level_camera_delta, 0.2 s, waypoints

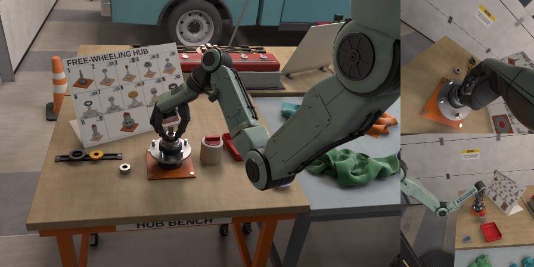R -47 647 954, 0 100 1, -100 0 -5, 23, tips 20 35 148, 31 74 150, 7 79 150, -13 52 67. Camera 774, 4 56 83, 100 -7 0

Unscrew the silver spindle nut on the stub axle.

R499500501500465500485t499508498i499496499m500496499r500500500
